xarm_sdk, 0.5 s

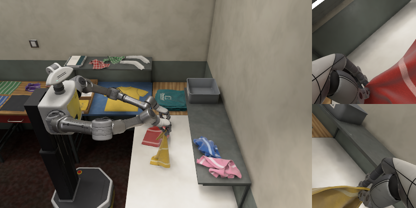R 753 -113 340, 8 3 -100, 93 35 8, 0, tips 19 54 131, 28 65 138, 3 49 134, -11 49 131. L 771 311 75, 16 -4 -99, -97 20 -16, 0, tips 19 -52 130, 24 -67 136, 6 -64 135, -11 -58 131. Base. Camera 699 -1301 1485, 0 80 -61, 100 1 0
right.set_servo_cartesian([752.8, -112.9, 340.0, 175.4, 0.1, 110.4])
right.set_gripper_position(0)
right.move_thumb(19.4, 54.0, 130.6)
right.move_index(28.1, 64.7, 138.4)
right.move_middle(3.0, 49.0, 134.3)
right.move_ring(-11.5, 49.0, 130.6)
left.set_servo_cartesian([770.9, 310.6, 75.2, -170.6, -0.2, -102.0])
left.set_gripper_position(0)
left.move_thumb(19.1, -51.8, 130.3)
left.move_index(24.0, -67.2, 136.4)
left.move_middle(6.0, -64.3, 135.0)
left.move_ring(-11.4, -58.4, 130.8)
base.move(0.0, 0.0, 0.0)

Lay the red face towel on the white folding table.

right.set_servo_cartesian([757.4, -111.8, 337.2, 175.0, 0.2, 110.3])
right.move_thumb(21.4, 74.2, 119.6)
right.move_index(20.2, 34.2, 125.7)
right.move_middle(5.5, 42.1, 129.7)
right.move_ring(-11.5, 51.5, 131.8)
left.set_servo_cartesian([777.4, 311.0, 73.2, -170.2, 0.0, -101.8])
left.move_thumb(19.9, -70.4, 120.4)
left.move_index(21.9, -45.9, 128.2)
left.move_middle(5.8, -56.5, 131.3)
left.move_ring(-11.4, -58.9, 130.8)
base.move(-0.2, 0.0, 0.0)
